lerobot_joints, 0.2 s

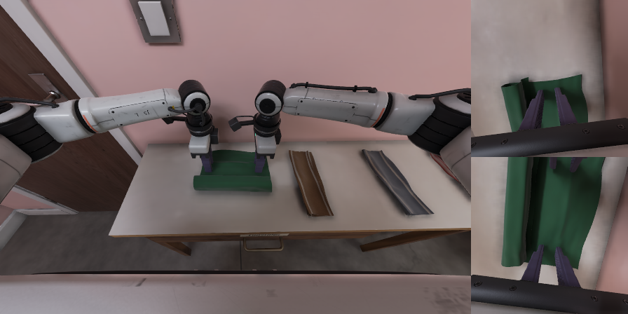R joints 85 24 -94 92 85 -85 -21, 464 -80 820, -1 0 -100, 100 -1 -1, 26. L joints 81 26 -89 93 -98 88 -24, 466 94 820, -1 0 -100, 100 -1 -1, 26. Torso joints 315. Base. Head 0 52. Camera 145 0 1277, 61 0 -79, 0 -100 0
{"right_j1.pos": 84.7, "right_j2.pos": 24.2, "right_j3.pos": -93.8, "right_j4.pos": 92.4, "right_j5.pos": 85.5, "right_j6.pos": -84.5, "right_j7.pos": -21.1, "right_grip.pos": 20, "left_j1.pos": 81.1, "left_j2.pos": 26.5, "left_j3.pos": -89.1, "left_j4.pos": 93.2, "left_j5.pos": -97.6, "left_j6.pos": 87.8, "left_j7.pos": -23.5, "left_grip.pos": 20, "t1.pos": 315.2, "forward.pos": 0.0, "left.pos": 0.0, "turn_left.pos": 0.0, "pan.pos": 0.0, "tilt.pos": 52.1}

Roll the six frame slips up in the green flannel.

{"right_j1.pos": 85.8, "right_j2.pos": 24.6, "right_j3.pos": -93.4, "right_j4.pos": 93.4, "right_j5.pos": 84.1, "right_j6.pos": -84.5, "right_j7.pos": -20.3, "right_grip.pos": 20, "left_j1.pos": 82.2, "left_j2.pos": 26.5, "left_j3.pos": -88.7, "left_j4.pos": 93.6, "left_j5.pos": -98.3, "left_j6.pos": 87.9, "left_j7.pos": -23.3, "left_grip.pos": 20, "t1.pos": 315.3, "forward.pos": -0.1, "left.pos": 0.0, "turn_left.pos": 0.0, "pan.pos": 0.0, "tilt.pos": 52.1}
